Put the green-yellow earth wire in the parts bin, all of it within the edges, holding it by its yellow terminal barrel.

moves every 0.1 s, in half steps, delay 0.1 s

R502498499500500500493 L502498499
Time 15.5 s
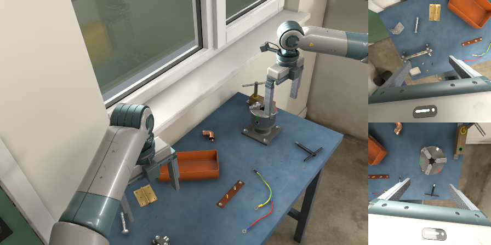C541 R567684476500600500578500562128e649634460 L463670370500600500578500562128e451615286

R498502487502510501500
R489508466502524499481
R477516435506544500500
R465524405509564498486 L501498498
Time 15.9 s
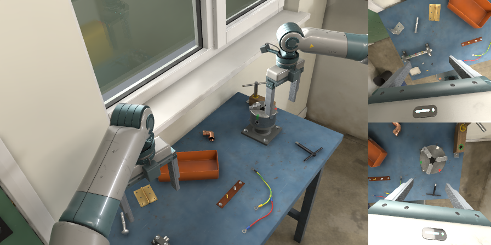C541 R566685473500600501582499557107e649635460 L463670370500600500578500562128e451615286

R458530384509580498500e449504498
R453534372509588498485e433498495
R454536368511592499500e425492493
R453536366511592499486e410494489
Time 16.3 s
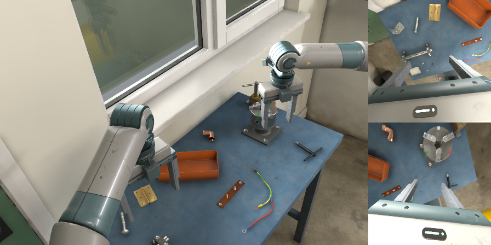C541 R559690456503600506598496517078e643636460 L463670370500600500578500562128e451615286

R453536366511594499500e398496486
R453536366511594499486e390498479
R453536366509594498500e383496473
R455536365509594498485e381494466 Le501498504
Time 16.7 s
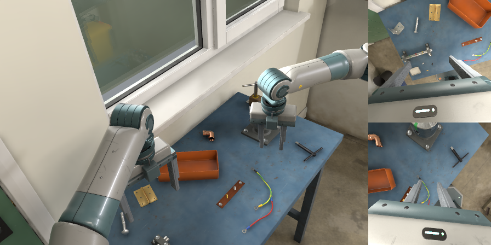C541 R551696434508599510594496466050e628634458 L463670370500600500578500562128e451615286

R455538365511596499500e380498460
R457540367511596497494e380508453
R461552381511586499500
R469568404507568498500
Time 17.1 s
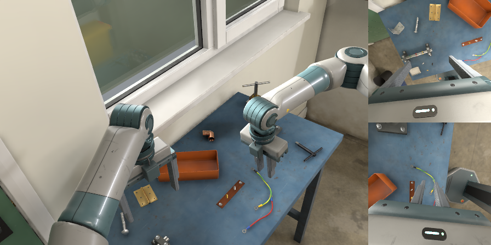C541 R544703413515598510564498423029e608634452 L463670370500600500578500562128e451614286

R479572434504546499500
R490564462
R497546480
R500528492
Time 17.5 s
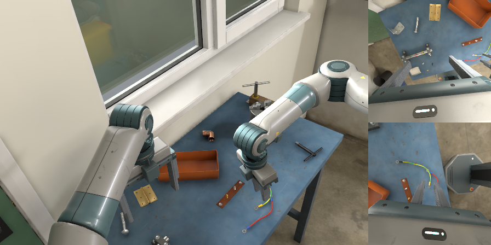C541 R540714403519598509543500410029e597640446 L463670370500600500578500562128e451614286

R501514496
R502506499
hold
hold
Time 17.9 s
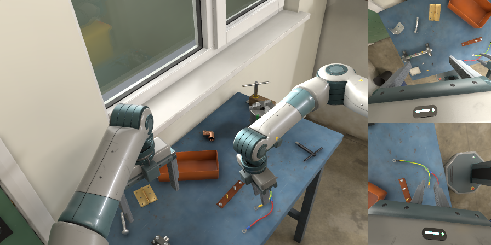C541 R540717402518598508543500410029e596643445 L463670370500600500578500562128e451614286

hold
hold
hold
R504496499
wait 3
R504500501500500500497
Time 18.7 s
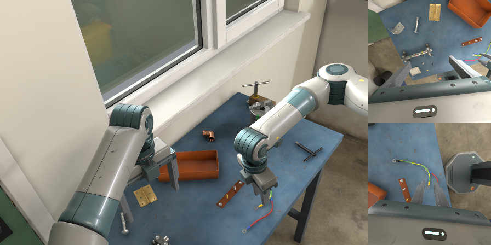C541 R540716402518598508543500410029e597643445 L463670370500600500578500562128e451614286

R504514501
R504530501501498502497
R504542501
R504544501
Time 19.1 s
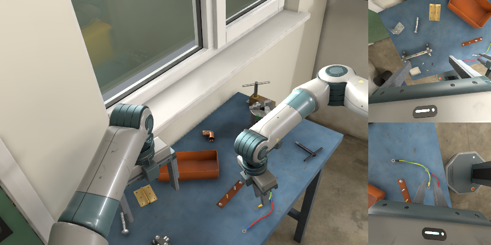C541 R540719402518598509543500410023e597644445 L463670370500600500578500562128e451614286

R502538499500500500500
R502532499
R502522499
R502514499
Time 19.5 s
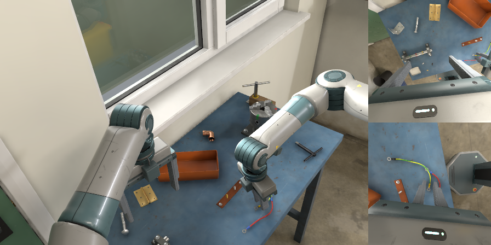C541 R540725402518598509543500410023e597648445 L463670370500600500578500562128e451614286

hold
R502502501
hold
R502498501500500500497
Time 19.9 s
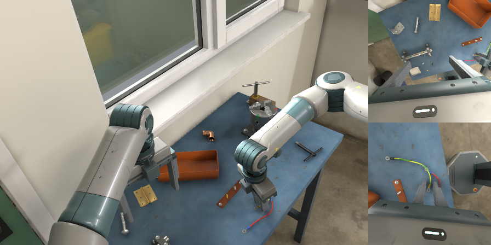C541 R540727402518598509543500410023e597649445 L463670370500600500578500562128e451614286

hold
R502498499500500500497
R502498499500500500497
R502498499500500500497
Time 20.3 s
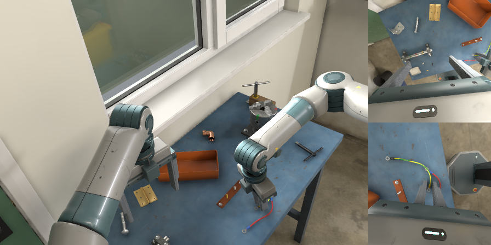C541 R540727402518598509543500410017e597649445 L463670370500600500578500562128e451614286

R502498499500500500497
R502498501499500502497
R502498501499500502497
R502498501500500500497
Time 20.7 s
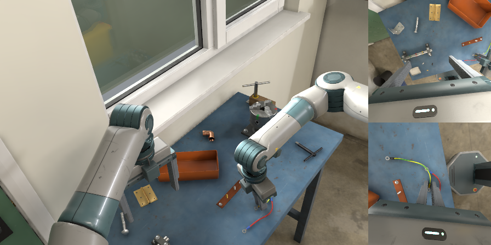C541 R540727402518598509543500410011e597649445 L463670370500600500578500562128e451614286

R502500499500500500500
R502500499500500500497
hold
hold
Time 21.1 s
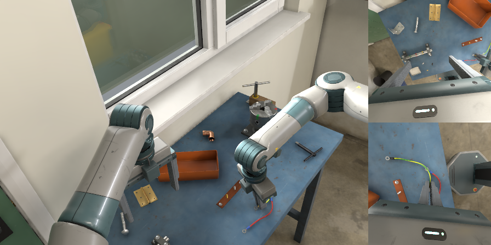C541 R540727402518598509543500410006e597649445 L463670370500600500578500562128e451614286

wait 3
R504478499
R504452499
R502418501
R502394501
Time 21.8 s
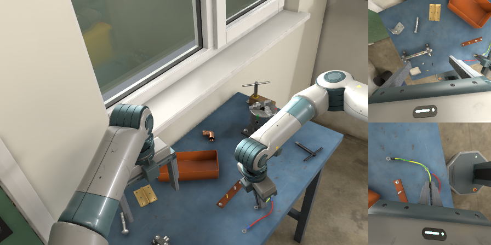C541 R540724402518598509543500410006e597648445 L463670370500600500578500562128e451614286

R499378502500494500500
R498370506500488500500e496396499
R490366512501476498500e493382494
R481370522501466498500e494386490
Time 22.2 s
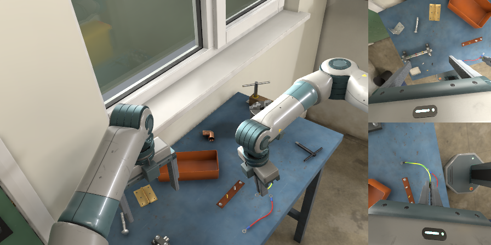C541 R540707403517598509546500411006e597636446 L463670370500600500578500562128e451614286

R468392532501452498500e493414488
R458424544500440500500e497432489
R447454556500430500500e495446488
R438476564500426500500e493466490
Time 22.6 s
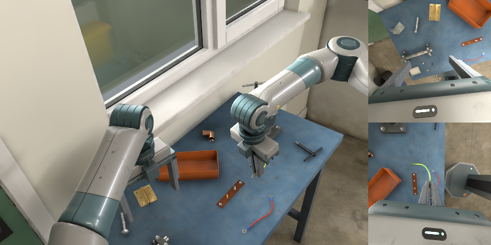C541 R535689407515598513565500424006e597620444 L463670369500600500578500562128e451614286

R433488568502422501500
R430496571501422502500
R429498573501422502500
R429498573501422502500
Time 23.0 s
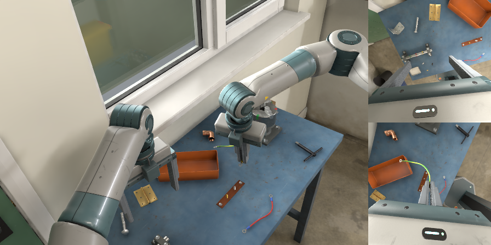C541 R525686417509598518590499457006e595616443 L463670370500600500578500562128e451614286

R429498573501420502500
R430498571501420502500
R428498571501420502500
R428498571502422501500
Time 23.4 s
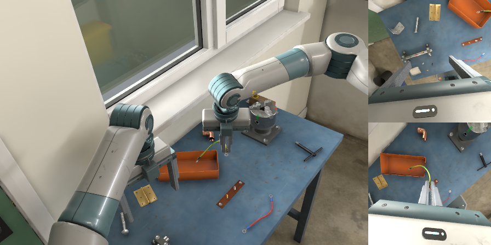C541 R513686429500598519600500499006e594618442 L463670370500600500578500562128e451614286

R431498568502422501500
R434498564501426502500
R445498553501438502500
R459498540501454502500
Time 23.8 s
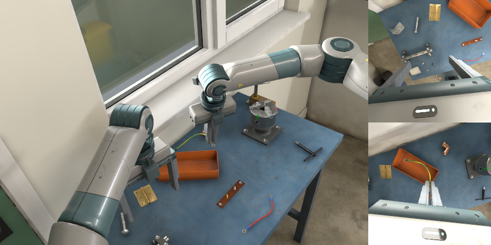C541 R501686440493598518591499541006e591620441 L463670370500600500578500562128e451614286

R474498524501470502500
R485498515501482502500
hold
hold
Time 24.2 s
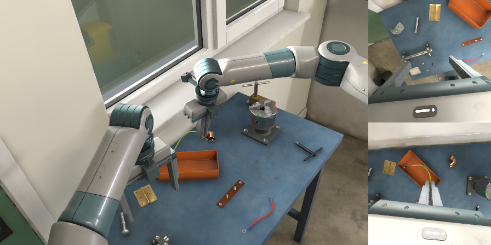C541 R495686446488598516581500559006e589622440 L463670370500600500578500562128e451614286

hold
hold
hold
hold
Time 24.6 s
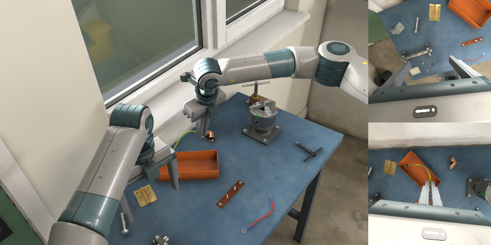C541 R495686446488598516580500560006e589622440 L463670370500600500578500562128e451614286

hold
hold
hold
R502516499
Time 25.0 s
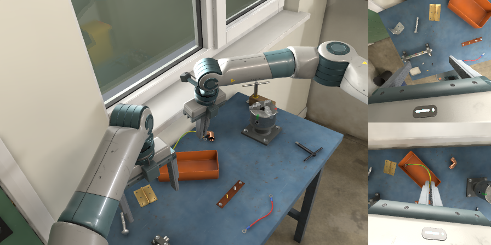C541 R495686446488598516580500560006e589622440 L463670370500600500578500562128e451614286

R501540496
R500572492
R500594492
R504606493
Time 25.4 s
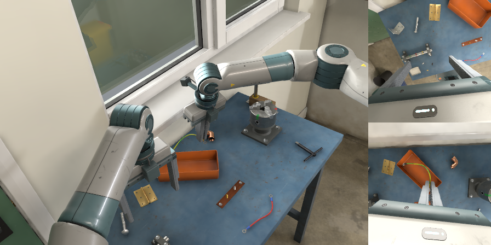C541 R495691446488598516580500560006e588625440 L463670370500600500578500562128e451614286

R509606496
R515600500
R516592501
R512584501
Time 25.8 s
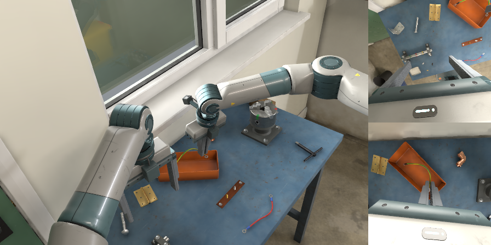C541 R495708445488598516580500560006e589634441 L463670370500600500578500562128e451614286

R508578500500500500500
R504562499
R502546499
R502528499
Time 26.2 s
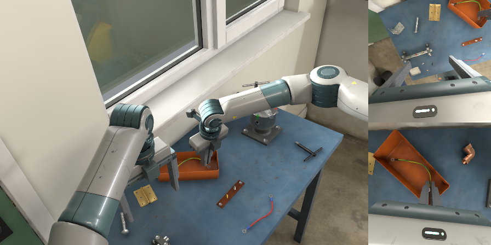C541 R496721445488598516580500560006e589642441 L463670370500600500578500562128e451614286

R504516499
hold
R502502501
hold
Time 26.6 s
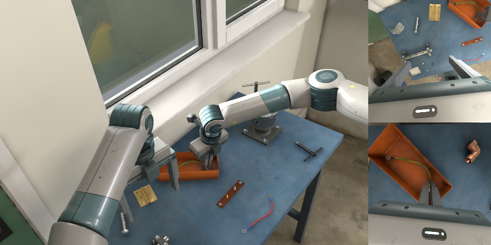C541 R497726445488598516580500560006e589644440 L463670370500600500578500562128e451614286

hold
hold
hold
R504498499500500500510
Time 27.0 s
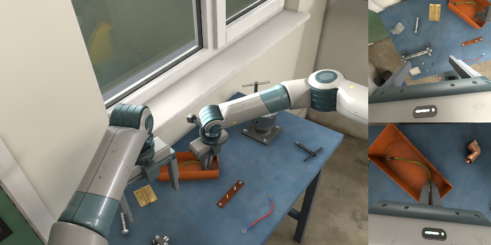C541 R496726445488598516580500560006e589644440 L463670370500600500578500562128e451614286

hold
hold
hold
R502486499
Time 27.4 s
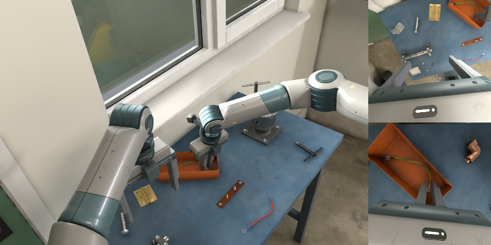C541 R497726445488598516580500560016e589644440 L463670370500600500578500562128e451614286

R502466499
R502436501
R502404501
R507382498500500500540
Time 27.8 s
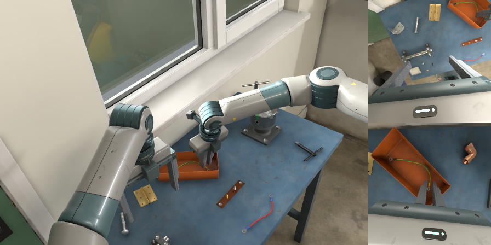C541 R496720445488598516580500560016e589642441 L463670370500600500578500562128e451614286

R512368493500500500540
R525372484500500500540
R545382473500500500540
R555404468500500500540
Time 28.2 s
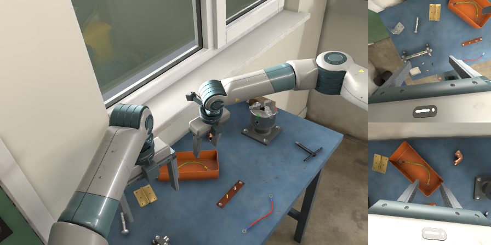C541 R498700444488598516580500560085e591631442 L463670370500600500578500562128e451614286

R552426471500500500531
R539452480
R522474488
hold
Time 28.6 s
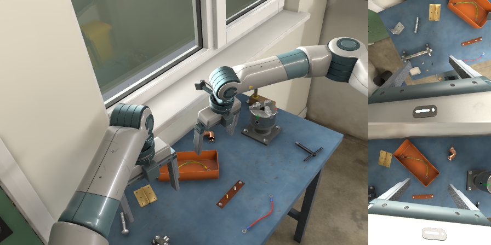C541 R506689440487598517580500560128e597623445 L463670370500600500578500562128e451614286

hold
hold
hold
hold
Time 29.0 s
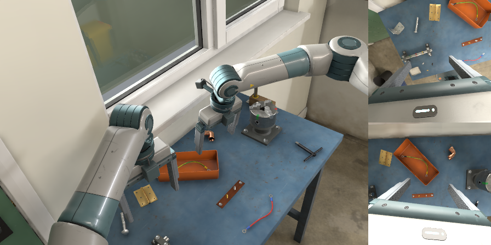C541 R506688439488598516580500560128e598622446 L463670370500600500578500562128e451614286

hold
hold
hold
hold
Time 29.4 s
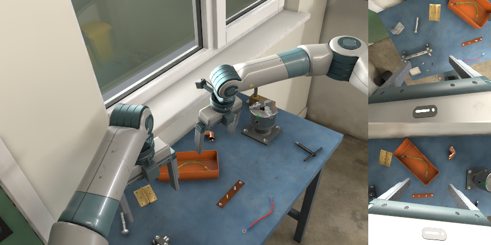C541 R506688439488598516580500560128e598622446 L463670370500600500578500562128e451614286

done
